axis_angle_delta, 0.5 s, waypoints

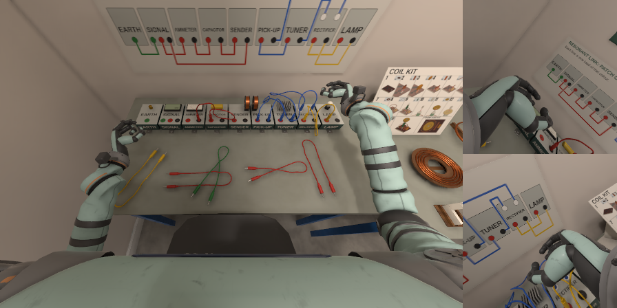R 599 -329 214, 68 68 -28, 71 -71 0, 12, tips 14 22 91, 14 57 91, 5 37 62. L 437 294 197, 76 -65 0, -65 -76 0, 11, tips 15 -23 90, 14 -57 91, 5 -37 62. Base. Head 0 55. Camera 110 5 576, 50 0 -87, 0 -100 0

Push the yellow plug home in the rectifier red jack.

right position: -0.4 -0.5 0.1; rotation: 0.64 -0.76 0.07 0.3; gripper: 1.2; thumb: 0.1 -0.1 0.0; index: 0.0 0.0 0.0; middle: 0.0 0.0 0.0
left position: -0.4 -0.5 0.3; rotation: 0.75 -0.66 0.05 0.4; gripper: 1.2; thumb: 0.0 0.0 0.0; index: -0.1 -0.1 0.0; middle: 0.0 0.0 -0.1
base: 0.9 1.1 -0.1
head: 0.0 -0.1
